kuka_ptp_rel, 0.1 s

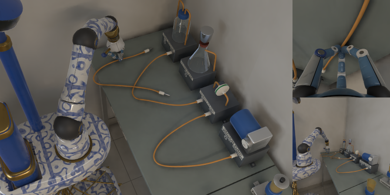R joints -53 46 -1 80 -10 50 -32, 435 426 18, 15 -4 -99, -1 100 -4, 0, tips 0 -10 148, 6 5 145, -5 5 148. Torso joints 516. Base. Camera 9 -750 1440, 26 51 -82, 91 -40 4

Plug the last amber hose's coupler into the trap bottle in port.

PTP_REL {A1 -0.18, A2 -0.21, A3 -0.06, A4 0.52, A5 -0.36, A6 -0.45, A7 -0.24}
GRIP(0.0)
